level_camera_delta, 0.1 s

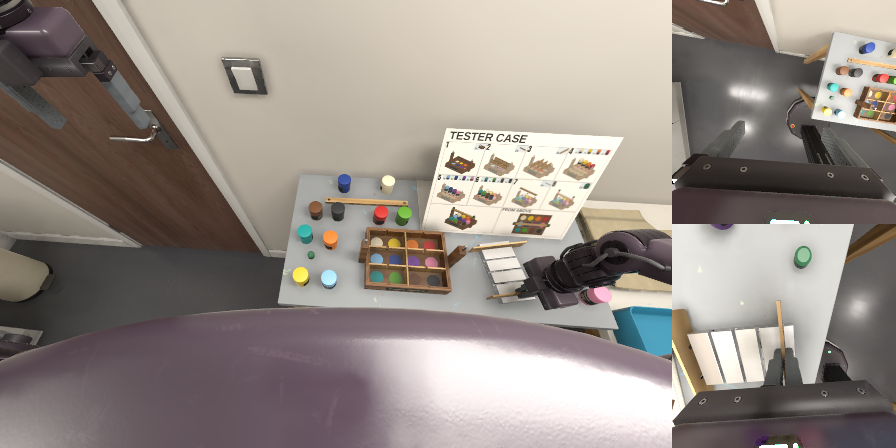R 485 692 163, 0 100 -1, 12 -1 -99, 3. L -333 256 302, 0 100 0, 100 0 0, 110. Base. Head 0 62. Camera 729, 0 88 47, 100 0 0

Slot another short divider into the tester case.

R500474500500500500497 L500500500 B500500500 E500500
